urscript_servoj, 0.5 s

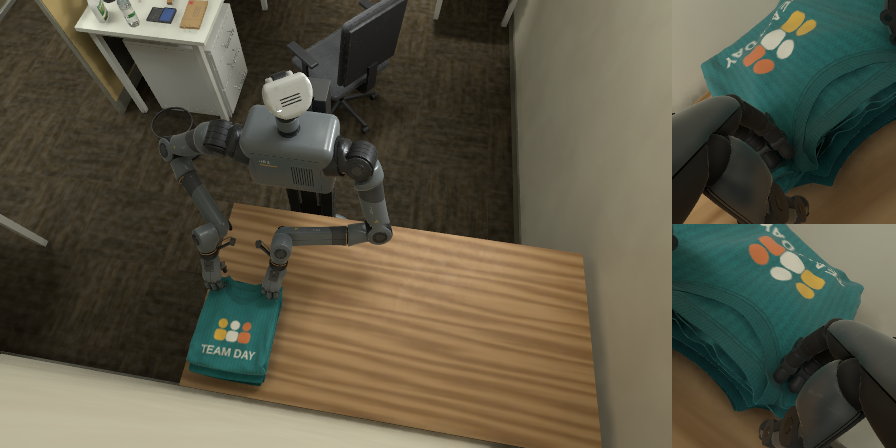R joints -17 57 -32 128 13 -52 49, 397 -240 85, -9 5 -99, 99 10 -9, 37, tips 17 20 124, 26 73 125, 6 74 125, -15 73 121. L joints 19 26 -72 112 -5 -78 76, 394 -49 83, -9 -7 -99, -99 13 8, 38, tips 17 -19 123, 26 -73 124, 6 -74 125, -15 -71 121. Torso joints 730. Base. Camera 763 263 1557, -41 -7 -91, -16 99 0
servoj([-0.2880, 1.0008, -0.5530, 2.2364, 0.2231, -0.9156, 0.8614]) # right
rq_move(157) # right
set_thumb([0.017, 0.020, 0.124]) # right
set_index([0.026, 0.073, 0.125]) # right
set_middle([0.006, 0.074, 0.125]) # right
set_ring([-0.015, 0.073, 0.121]) # right
servoj([0.3313, 0.4452, -1.2587, 1.9511, -0.0820, -1.3640, 1.3230]) # left
rq_move(154) # left
set_thumb([0.017, -0.019, 0.123]) # left
set_index([0.026, -0.073, 0.124]) # left
set_middle([0.006, -0.074, 0.125]) # left
set_ring([-0.015, -0.071, 0.121]) # left
set_torso([0.730])
set_base([0.000, 0.000, 0.0000])

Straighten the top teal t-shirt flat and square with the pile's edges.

servoj([-0.2717, 0.9946, -0.5530, 2.2201, 0.2316, -0.9075, 0.8560]) # right
rq_move(203) # right
set_thumb([0.017, 0.027, 0.124]) # right
set_index([0.024, 0.061, 0.125]) # right
set_middle([0.006, 0.064, 0.125]) # right
set_ring([-0.015, 0.064, 0.121]) # right
servoj([0.3398, 0.4404, -1.2499, 1.9359, -0.0711, -1.3557, 1.3168]) # left
rq_move(195) # left
set_thumb([0.017, -0.027, 0.123]) # left
set_index([0.026, -0.065, 0.124]) # left
set_middle([0.006, -0.065, 0.125]) # left
set_ring([-0.013, -0.060, 0.121]) # left
set_base([0.000, 0.000, -0.0001])
